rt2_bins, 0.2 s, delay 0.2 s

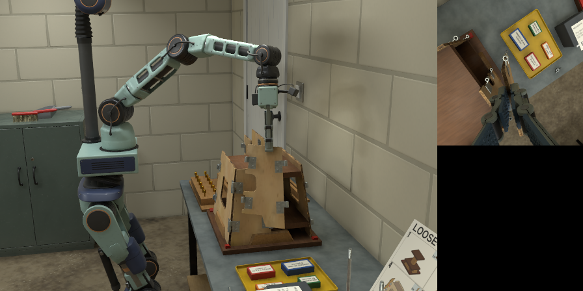R 513 -436 362, -3 -19 -98, -28 -94 19, 5. Base. Camera 118 -1864 742, 16 96 -25, 99 -17 -2

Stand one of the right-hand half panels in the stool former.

0 148 135 107 132 122 139 255 128 128 128
